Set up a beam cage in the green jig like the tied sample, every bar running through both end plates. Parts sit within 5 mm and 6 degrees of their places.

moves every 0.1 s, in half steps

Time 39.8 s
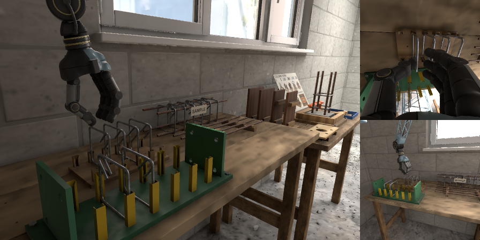C514 R448539412515598515568479570017t500479676i530518679m500519678r470518678e512384417

R498530498
R498536498t500502500i500497500m500498500r500498500
R500534498t500506500i500494500m500495500r500495500
R502524500
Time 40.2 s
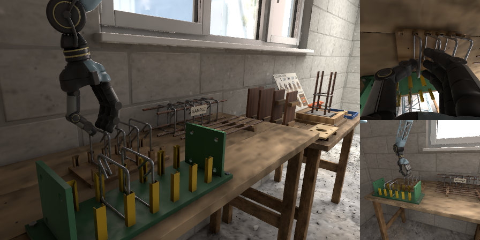C514 R447546412515598515568479570011t500482676i530515679m500516678r470516678e510389417

R500512502t500506500i500494500m500495500r500495500
Rt500506500i500494500m500495500r500495500
Rt500506500i500494500m500495500r500495500
Rt500500499i500499499m500495500r500499500
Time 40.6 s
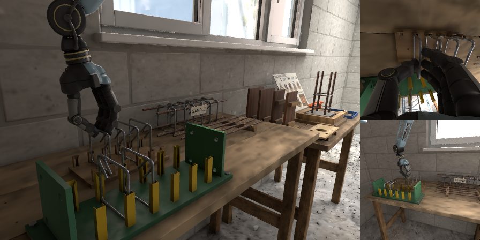C514 R447547412514598515568479570003t500485677i530511679m500511679r470512679e510390417

Rt500504498i500497498m500499499r500498499
R502500500t500508496i500495497m500498498r500497498
Rt500512496i500494498m500497498r500495498
Rt500511495i500494498m500496498
R500496500r500495498
R500486500t500510496
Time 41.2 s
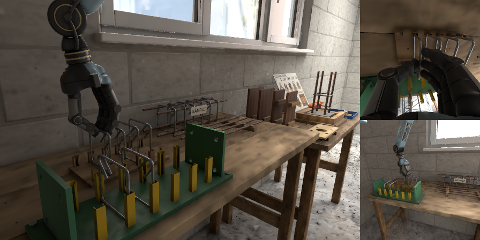C514 R447547412514598515568479570002t500487676i530511679m500511678r470512678e510390417

R500470500i500493497m500495498
R500444500
R500420500
R500404498e528432498
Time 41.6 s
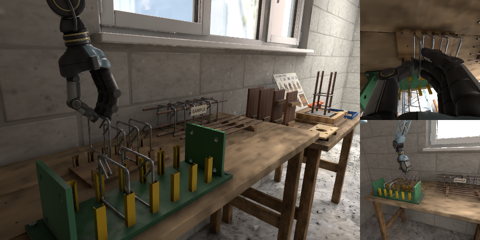C514 R447534412514598515568479570002t500486676i530510678m500511678r470512678e512382417

R498398498e530430496
R500398500500502498500e531430493
R502400498500506498500
R511414494500522500500
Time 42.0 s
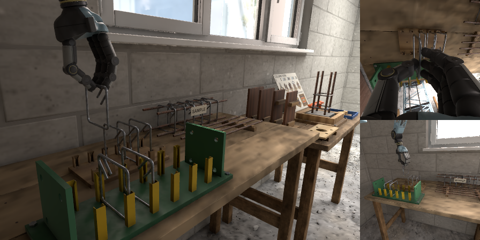C514 R447513412515598515570479568002t500486676i530510678m500511678r470512678e519367416

R520432488500540500500
R525462484500556498500
R529488482498562498500
R531502481498566500500
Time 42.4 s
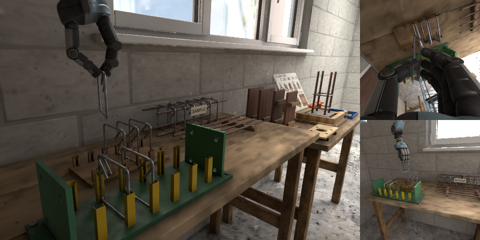C514 R453507408519598508591479536002t500486676i530510678m500511678r470512678e522359414

R533500483500566500500
R531498481500566500500
R530498479500566498500
R531500481500566498500
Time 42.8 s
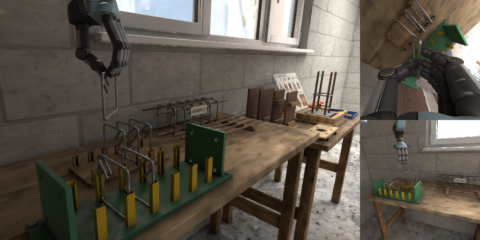C514 R459507404521598500598479496002t500486676i530510678m500511678r470512678e525357414

R533500483500564500500
R533500483500564500500i500494498r500494497
R533498481498566500500
R533498481498566500500
